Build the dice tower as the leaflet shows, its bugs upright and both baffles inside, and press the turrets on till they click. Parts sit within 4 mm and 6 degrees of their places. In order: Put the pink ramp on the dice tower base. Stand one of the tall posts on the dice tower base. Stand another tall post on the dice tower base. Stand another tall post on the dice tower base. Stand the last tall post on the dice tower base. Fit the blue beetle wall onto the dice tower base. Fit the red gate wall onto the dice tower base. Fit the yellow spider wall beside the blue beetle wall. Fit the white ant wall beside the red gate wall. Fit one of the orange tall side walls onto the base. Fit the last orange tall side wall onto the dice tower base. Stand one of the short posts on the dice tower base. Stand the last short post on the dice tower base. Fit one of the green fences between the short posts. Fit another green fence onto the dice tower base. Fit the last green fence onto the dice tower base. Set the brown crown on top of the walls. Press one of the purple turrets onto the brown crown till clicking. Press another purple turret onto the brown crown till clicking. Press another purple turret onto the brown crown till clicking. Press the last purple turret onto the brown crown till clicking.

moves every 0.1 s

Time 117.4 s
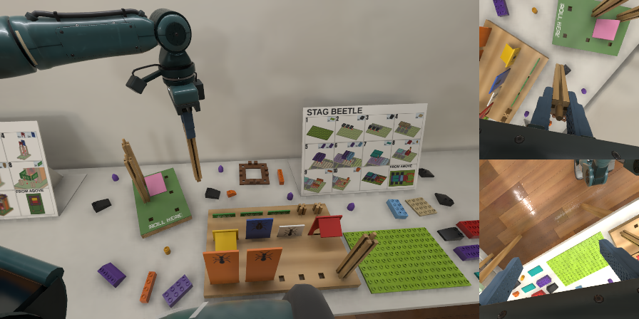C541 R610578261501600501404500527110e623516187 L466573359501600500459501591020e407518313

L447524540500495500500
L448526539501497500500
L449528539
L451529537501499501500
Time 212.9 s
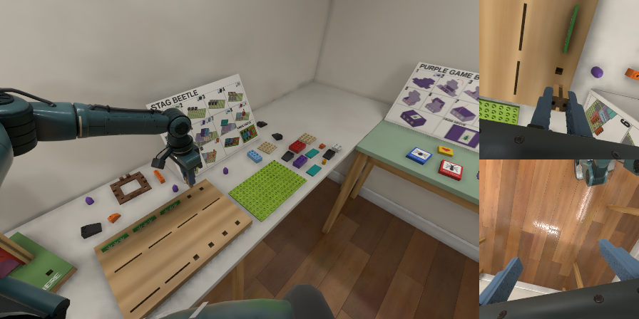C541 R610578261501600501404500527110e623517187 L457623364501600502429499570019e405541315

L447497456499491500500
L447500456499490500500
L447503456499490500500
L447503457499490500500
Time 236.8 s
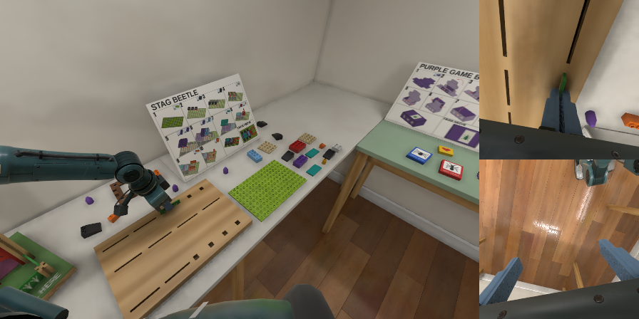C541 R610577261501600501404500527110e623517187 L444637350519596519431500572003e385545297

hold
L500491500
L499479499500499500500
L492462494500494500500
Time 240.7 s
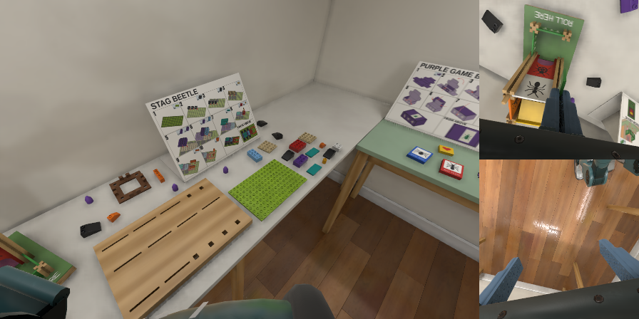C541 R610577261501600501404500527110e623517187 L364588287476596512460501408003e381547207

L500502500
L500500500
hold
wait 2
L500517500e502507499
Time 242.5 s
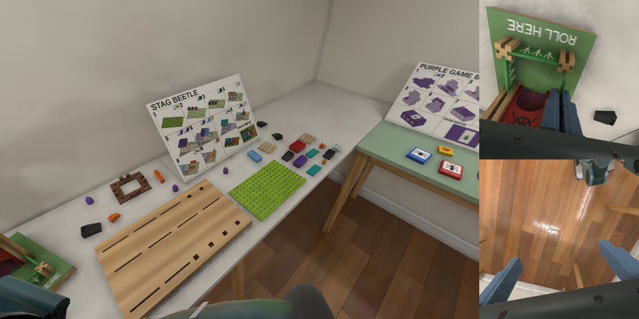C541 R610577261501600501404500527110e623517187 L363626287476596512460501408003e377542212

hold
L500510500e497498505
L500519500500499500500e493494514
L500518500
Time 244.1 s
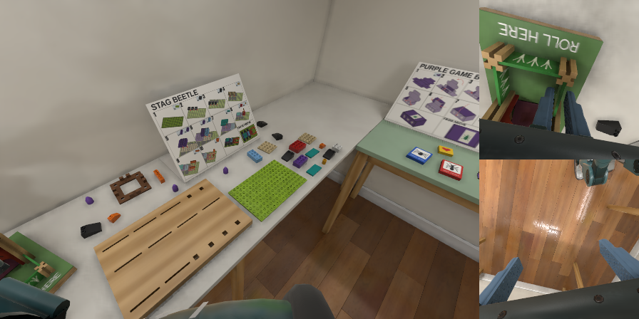C541 R610577261501600501404500527110e623517187 L364632288476596511460501408016e375542216

hold
L500499500
L500491500
L500479500
Re500500501 L500462500e507486487
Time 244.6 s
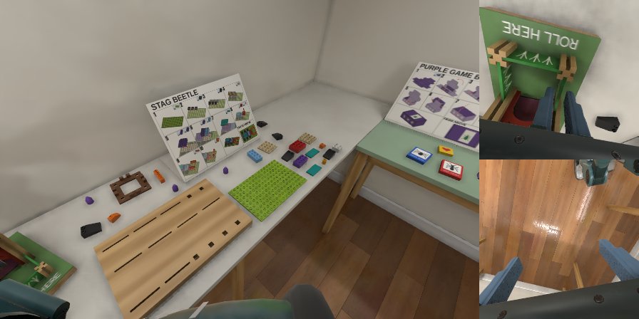C541 R610577261501600501404500527110e623517187 L364630288476596511460501408016e376540215

L500448500e509484485
L501442501e509483486
L503445505500500500512e506486492
L511462521499502499500e494494511
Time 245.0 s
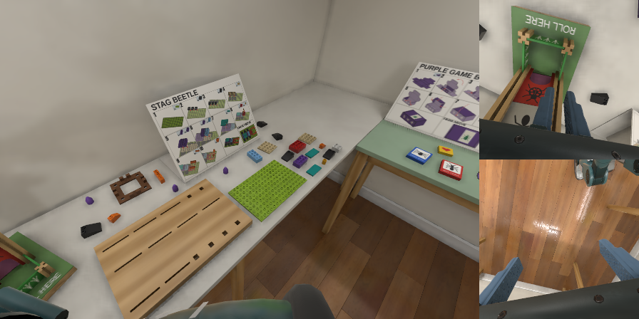C541 R610578261501600501404500527110e623517187 L364609288476596512460501408016e379533209

L519482538499504497500
L526502551498508495500
L528514555496512494500
L529520556495515493500
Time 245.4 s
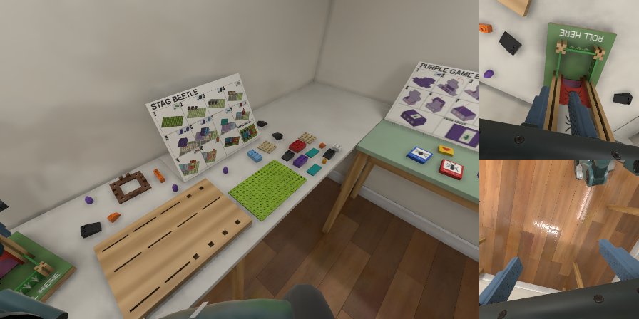C541 R610577261501600501404500527110e623517187 L372603304482598511453501412028e371534229

L527521556495516493500
L525520558495516493500
L522518559495515493500
L518515560495513494500
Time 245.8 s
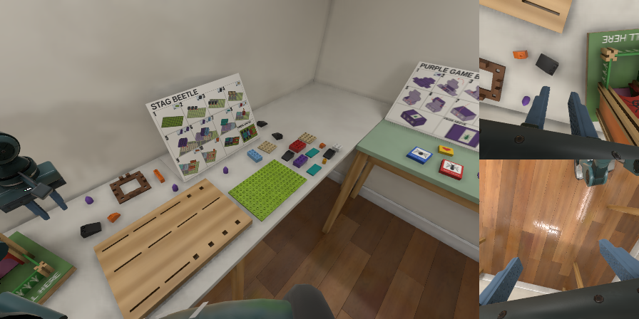C541 R610577261501600501404500527110e623517187 L385612331495600505432500426028e369538258

L514513561496512495500
L511513563498508497500e520510564
L508515562e526509561
L506524555e530510556
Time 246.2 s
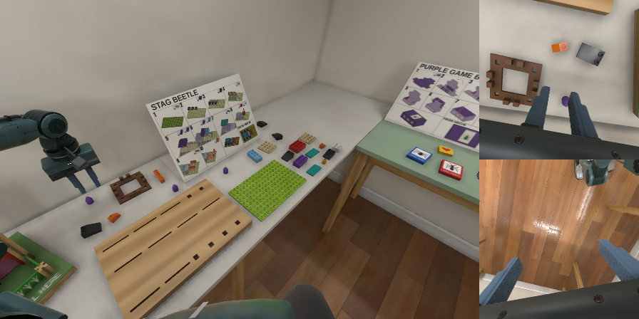C541 R610577261501600501404501527110e623517187 L390618356501600500424501435028e377543285

L504534545
L501534527
L499526512
L498513502
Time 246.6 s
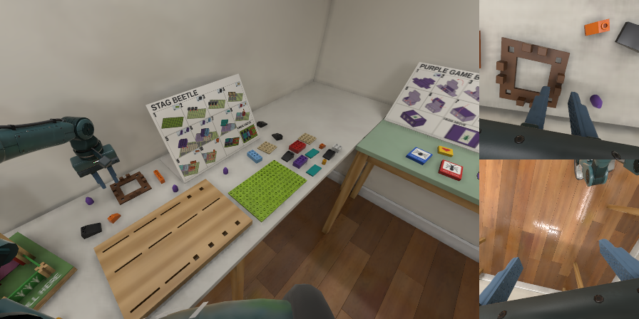C541 R610578261501600501404500527110e623517187 L391631369501600501424501435028e387549299

hold
L499500500500500500500
L499500500
hold
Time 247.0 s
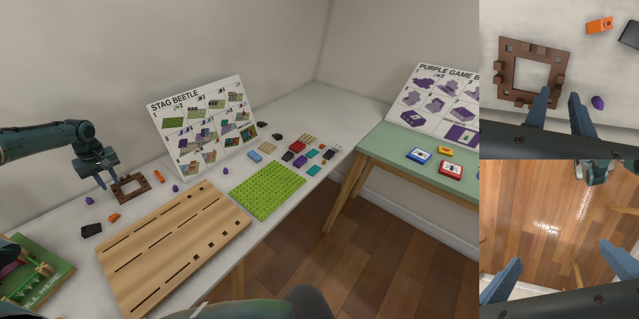C541 R610578261501600501404500527110e623517187 L391632369501600501424501435028e387549299

L500503500500500500497
L500514500
L500525500
L500525500
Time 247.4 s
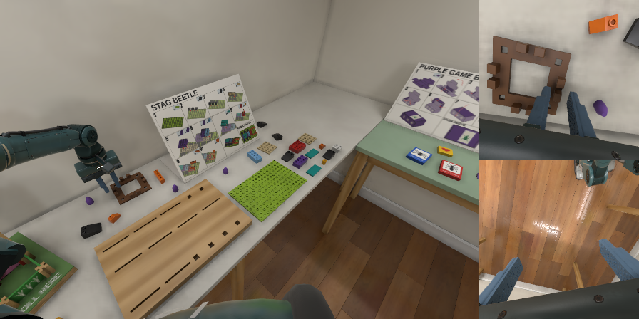C541 R610578261501600501404500527110e623517187 L391638369501600501424501435025e389552301

L499517500
L500508500
L500503500
hold
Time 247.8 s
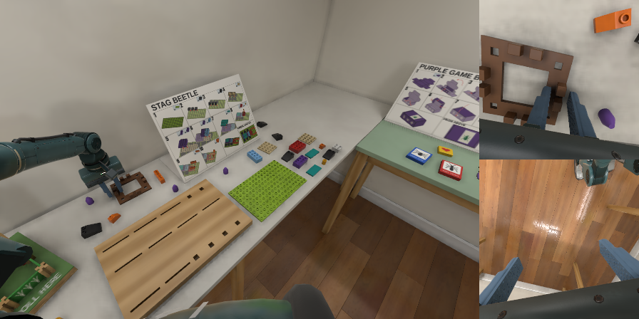C541 R610578261501600501404500527110e623517187 L391643369501600501424501435025e390554302

L500500500500500500475
hold
hold
hold
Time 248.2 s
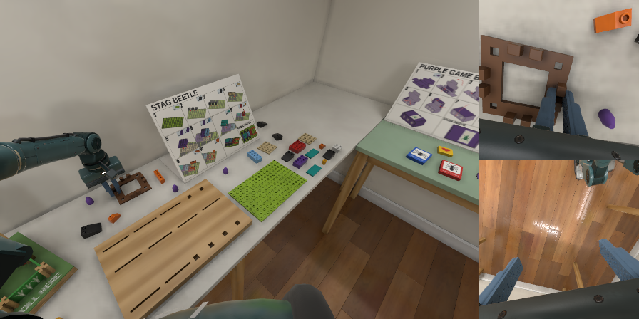C541 R610578261501600501404500527110e623517187 L391643369501600501424501435012e390554302

hold
hold
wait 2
L500490500
L500477500
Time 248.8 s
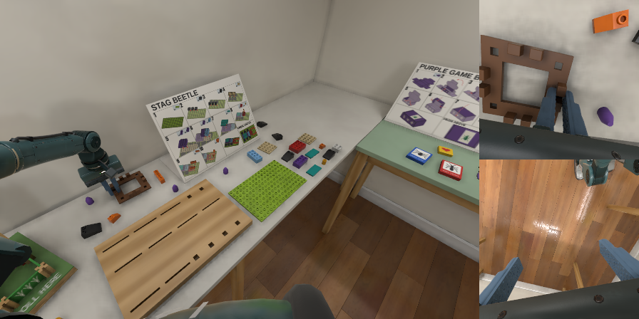C541 R610578261501600501404500527110e623517187 L391640369501600501424501435011e390554301

L500458500
L500444500e486476489
L497435497500503500500
L493435491500508500500
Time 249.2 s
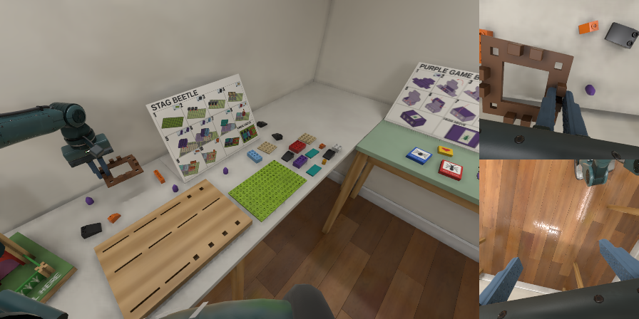C541 R610578261501600501404501527110e623517187 L391620369501600501423502436011e384545296

L483440480500516500500
L475446471499522500500
L468454462499528500500
L464462457499531500500
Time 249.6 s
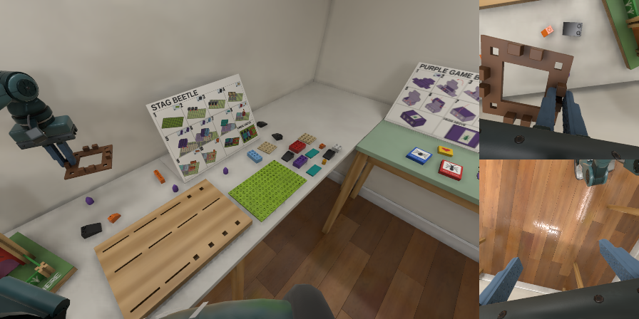C541 R610578261501600501404500527110e623517187 L379595355500600502406501466011e375540282

L461468454499532500500
L459471453499533500500e486503456
L457475452499533500500e491506457
L456478451499532500500e494508460
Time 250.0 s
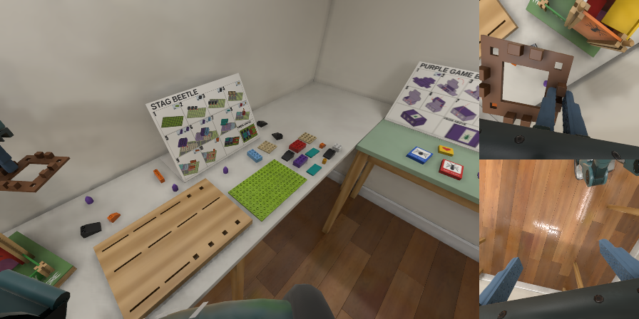C541 R610577261501600501404500527110e623517187 L362583336500600501401500511011e369540263

L455480451499528500500
L454485451500524500500
L454493452500515500500
L457502456499507500500
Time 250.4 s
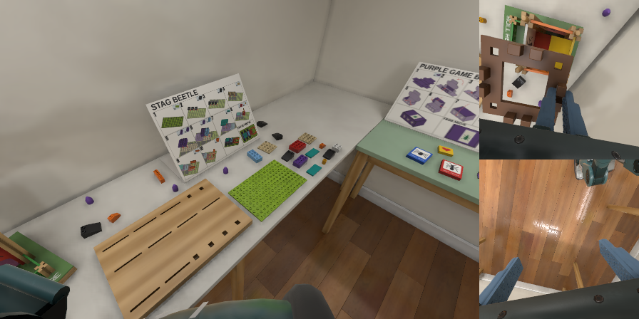C541 R610577261501600501404500527110e623517187 L344579316501600501408500539011e368542248

L470511469
L485516484500501501500e501497485
L495512495
hold
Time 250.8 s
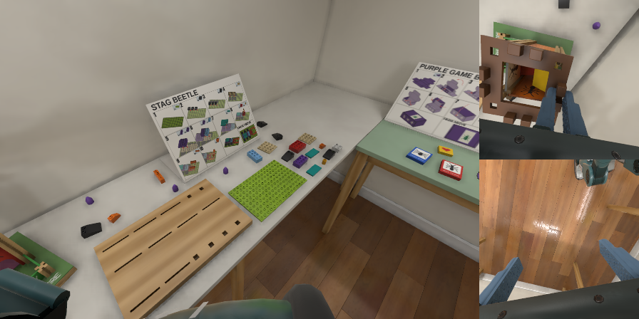C541 R610578261501600501404500527110e623517187 L338584310500600501409499540011e368542242

hold
L500500500
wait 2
L500504500
L500509500
L500511500
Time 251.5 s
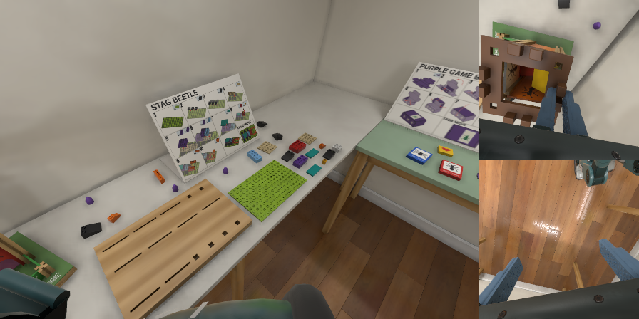C541 R610578261501600501404500527110e623517187 L337585310500600501408499540011e368542241

L500510500
L500506500
hold
hold
hold
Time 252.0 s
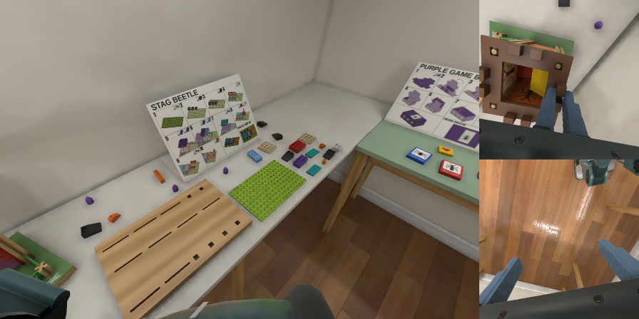C541 R610578261501600501404500527110e623517187 L337588310500600501408499540011e368542241

L500506500
L500511500499500500512
L500509500
hold
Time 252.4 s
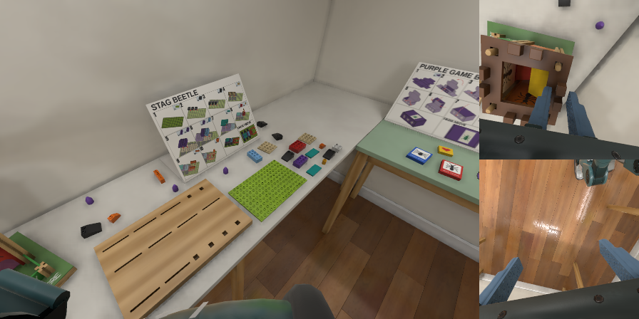C541 R610578261501600501404500527110e623517187 L337591310500600500408500540023e369542241

hold
hold
hold
L500490500
L502479503
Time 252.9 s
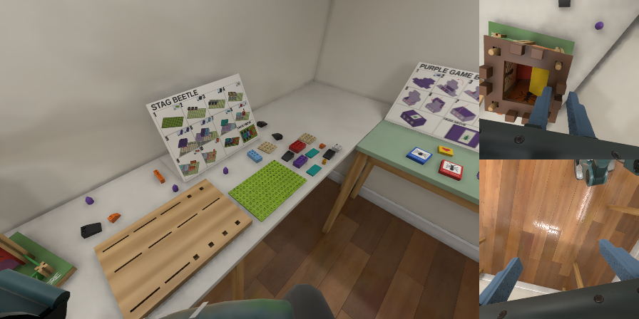C541 R610578261501600501404500527110e623517187 L338589310500600500408500540023e369542241

L512475517501497500500
L522479532500494500519
L531493546500490499500
L536510553500486499500
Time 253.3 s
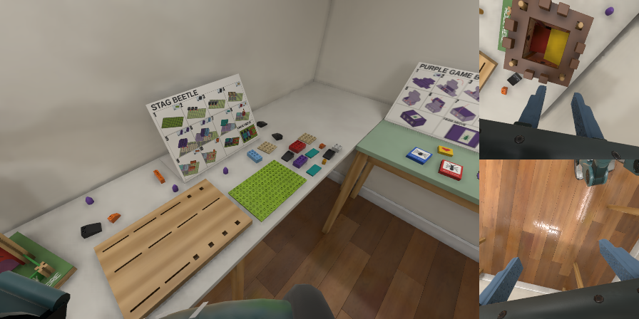C541 R610578261501600501404500527110e623517187 L347583324501600501405500530042e368540250

L537525553500484500500
L535534550500483500500
L533541546501483500500
L530546543501483500500
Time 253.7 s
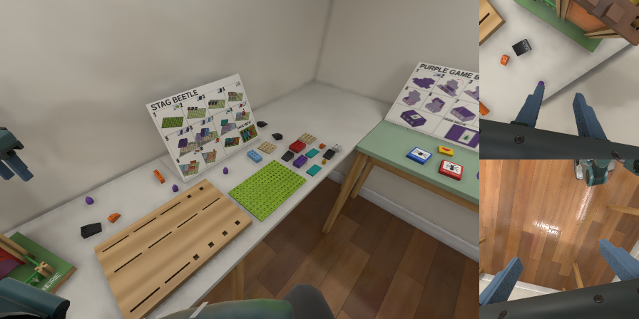C541 R610578261501600501404500527110e623517187 L362597344501600501400501507042e370539268

L527551539501484500500
L524555535501486500500
L520559528501491500500
L515559521500495500500
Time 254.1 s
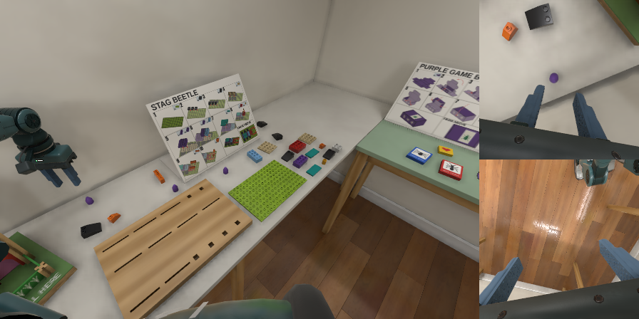C541 R610578261501600501404500527110e623517187 L372621358501600501401501489042e377543284

L508548512e515513524
L503533505e510507514
L499515502
L500505500
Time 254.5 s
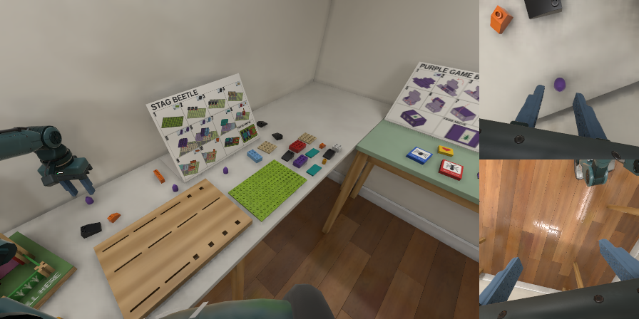C541 R610577261501600501404500527110e623517187 L373632360501600500401501488042e382547292

hold
hold
L499514500501500500491
L499528500
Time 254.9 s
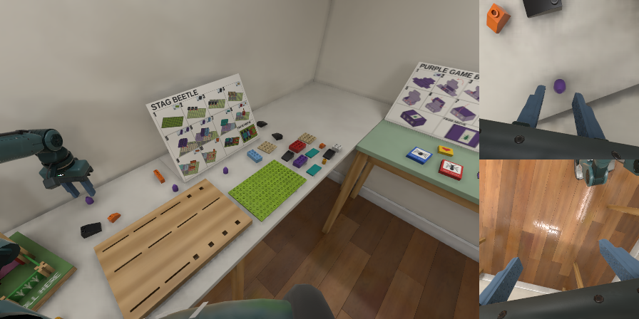C541 R610577261501600501404500527110e623517187 L373636360501600501401501488035e382547293

L500529500
L500520500
L500509500
L500503500
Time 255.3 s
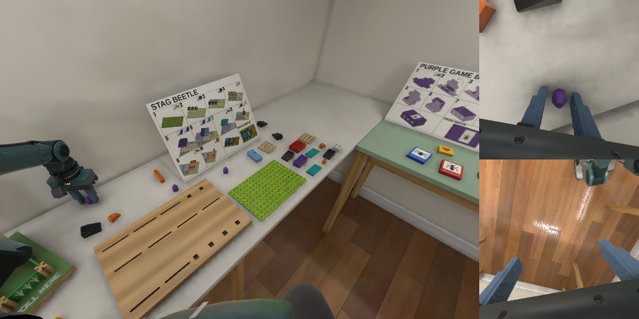C541 R610577261501600501404500527110e623517187 L373643360501600501401501488033e384551295

hold
L500500500500500500467
hold
hold
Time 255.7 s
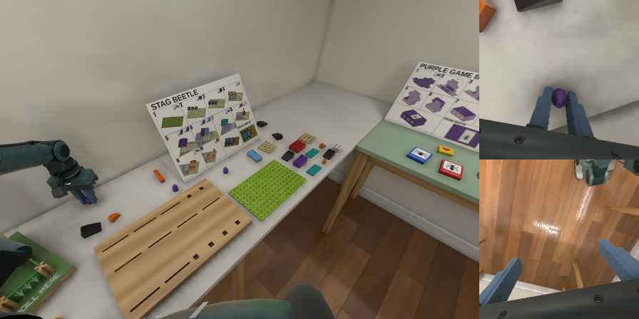C541 R610577261501600501404500527110e623517187 L373643360501600501401501488020e384552295

hold
hold
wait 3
L500490500
L500477500
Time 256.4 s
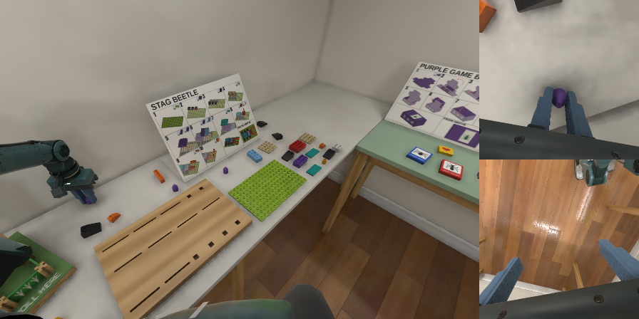C541 R610577261501600501404500527110e623517187 L373642360501600501401501488019e384551295

L500457499
L500442498
L499433495
L498433490
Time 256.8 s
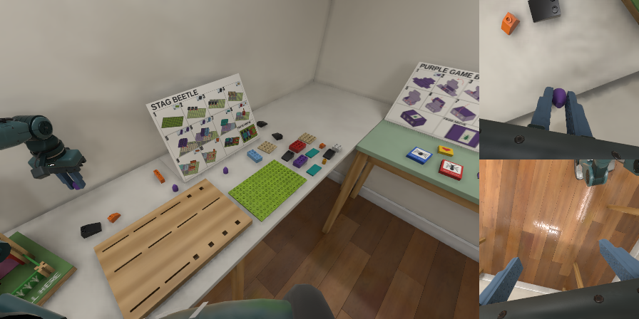C541 R610577261501600501404500527110e623517187 L373620359501600502401501488019e378543287

L496435482
L495438473
L492447460
L489457448
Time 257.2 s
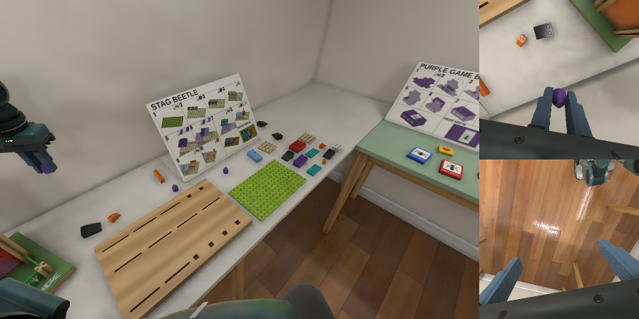C541 R610577261501600501404500527110e623517187 L371595348501600502401501488019e371539272

Re500500501 L487467440e488506444
L487473437e492509442
L487482436e497510443
L487490438e502510443
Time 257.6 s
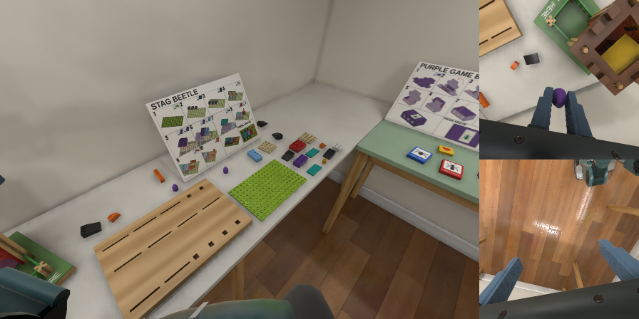C541 R610577261501600501404500527110e623517187 L365583323500600502401500488019e368542248

L491501454
L495511474
L498511489
hold
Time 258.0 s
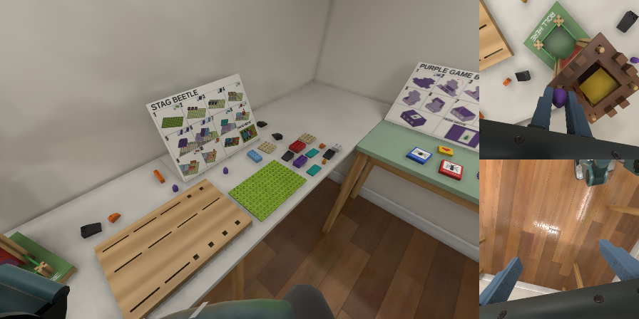C541 R610577261501600501404500527110e623517187 L362585310500600502401501488019e369545235

hold
hold
hold
L500504500
L500507500
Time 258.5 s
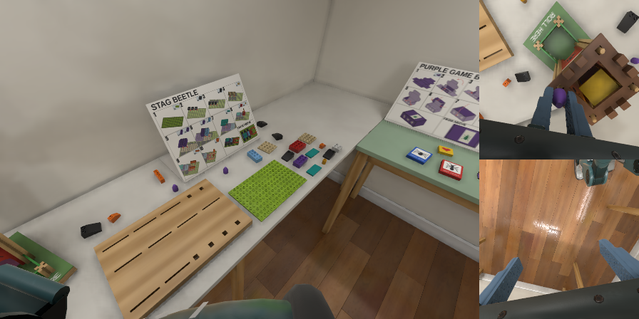C541 R610577261501600501404500527110e623517187 L362586310501600501401501488019e369544235

L500509500
L500509501
L500506500
hold
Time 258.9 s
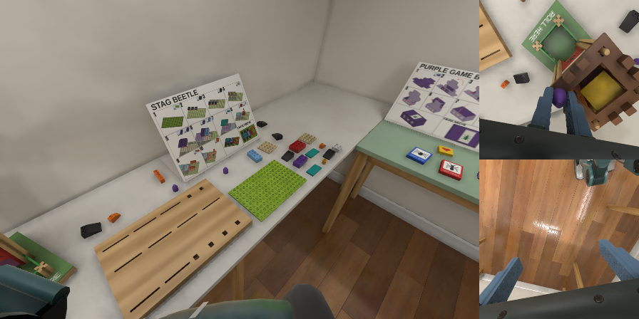C541 R610577261501600501404500527110e623517187 L362589310501600501401501488019e369544235

hold
hold
L500503500
L500506500
L500506500
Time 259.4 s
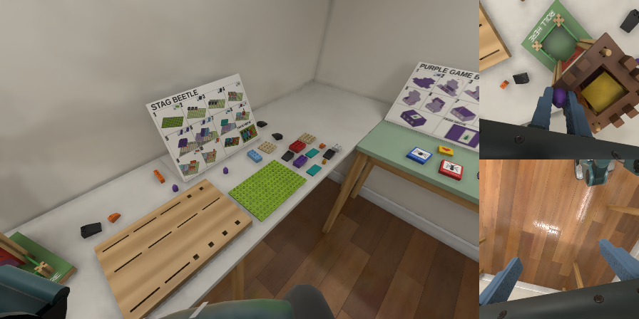C541 R610577261501600501404500527110e623517187 L362591310500600502401501488019e369545235

hold
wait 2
L499505500
L499507500
L500510500
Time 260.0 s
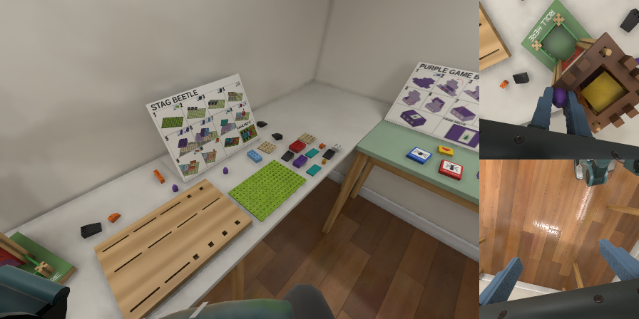C541 R610578261501600501404500527110e623517187 L362591310500600502401501488019e369545235

L500512500
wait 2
L499510499
hold
L499509499
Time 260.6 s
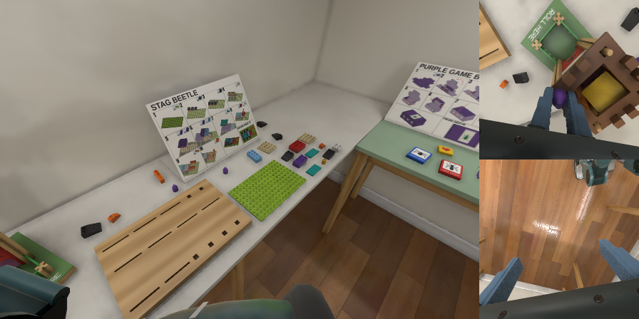C541 R610578261501600501404500527110e623517187 L362591311500600503401500489019e369544235

L499505499
L499501499499500499510
L500500499
hold
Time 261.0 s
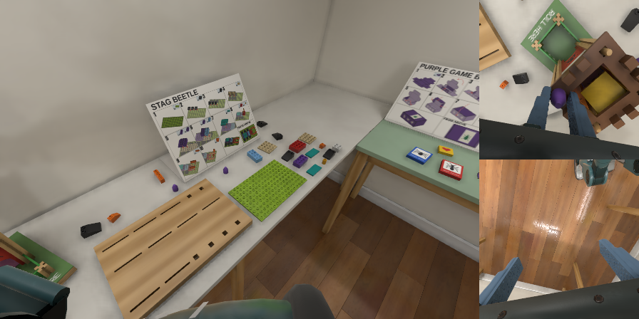C541 R610577261501600501404501527110e623517187 L362591310501600502401501489029e370544235

hold
hold
hold
L500490500
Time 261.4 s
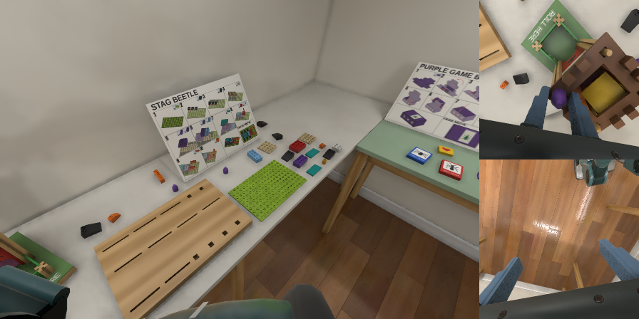C541 R610577261501600501404500527110e623517187 L362591310501600502401501489029e370544235

L500478500
L499462500e498488504
Re501503500 L495454498e499479504
L478464493500499500500e501475498
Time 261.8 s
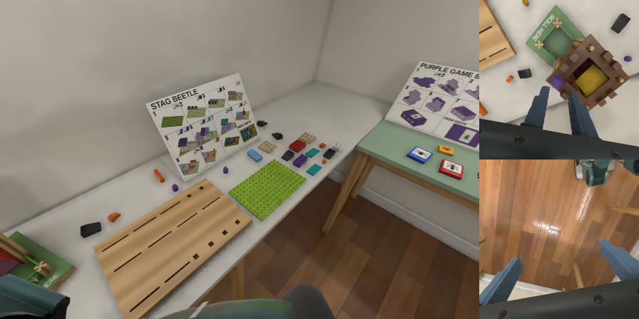C541 R610577261501600501404500527110e623517187 L361575309501600502401501489029e369540236

Re500496500 L460483488501496500513e503478492
L445503483503487501500
L440515481505479502500
L439522479506472503500
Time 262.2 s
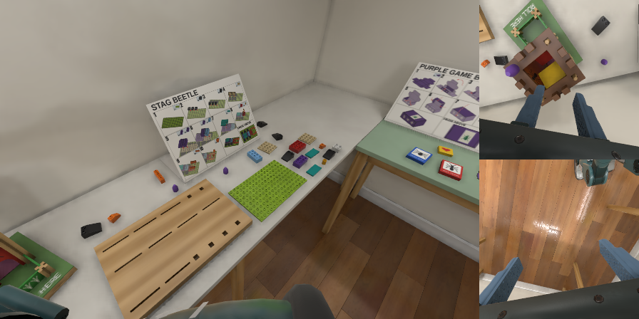C541 R610578261501600501404500527110e623517187 L338577302499600507405501468042e370534232

L438523478507468504500
L440526476507466505500
L443531476507465506500
L452542479506466507500
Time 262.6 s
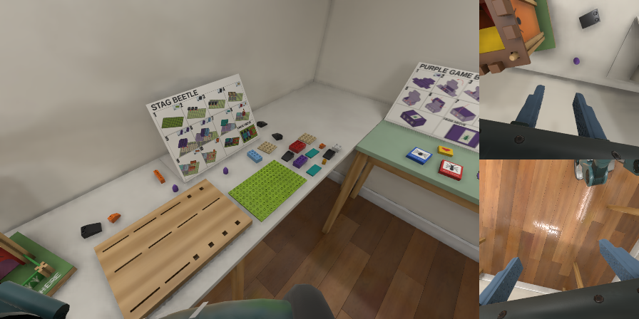C541 R610578261501600501404500527110e623517187 L314589293488598513431501428042e371537229

L462553484505469507500
L474561489504474506500
L483565493503481505500e500523505
L491566496501489503500
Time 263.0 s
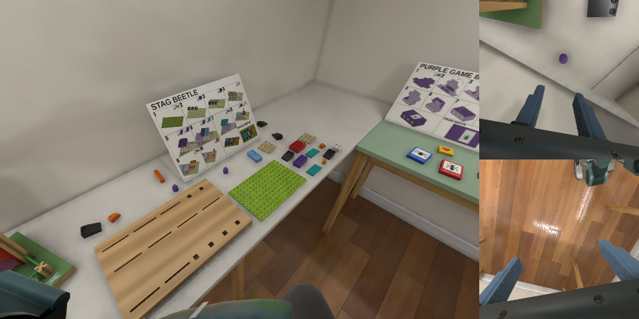C541 R610577261501600501404500527110e623516187 L304613288477597512459501409042e370543231

L496562499
L499548501
L500531500
L501515500
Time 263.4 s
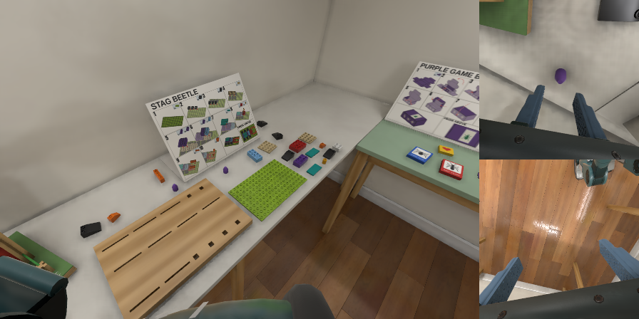C541 R610577261501600501404500527110e623517187 L304631288477597511460501408042e370551236

L501505500
hold
hold
L500515500500500500491
L500529500
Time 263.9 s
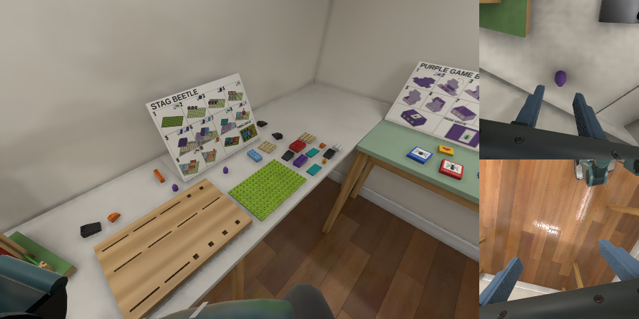C541 R610577261501600501404500527110e623517187 L304633288477597511460501408041e370552237

L500529501
L500520501
L500509500
L500503500
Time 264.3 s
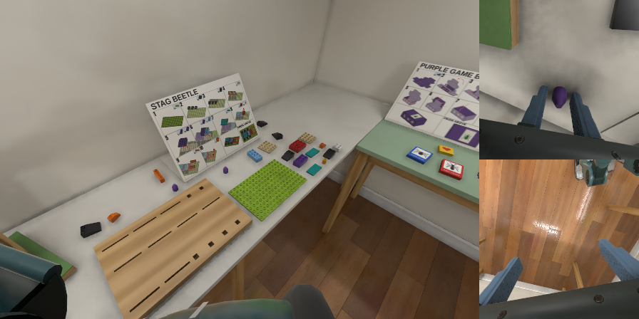C541 R610577261501600501404500527110e623517187 L304642289477597511460501408033e371557241

hold
L500500500500500500467
hold
hold
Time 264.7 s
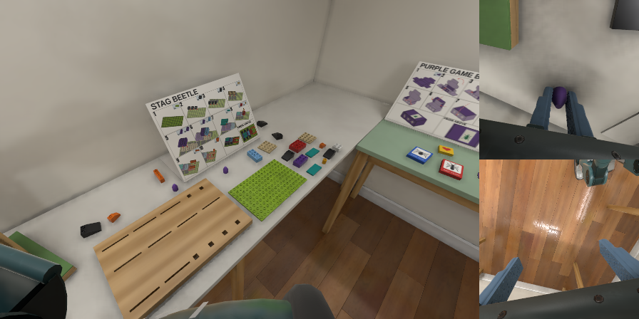C541 R610577261501600501404500527110e623517187 L304642289476597511460501408020e371557241

hold
hold
hold
L500492500
L500481500
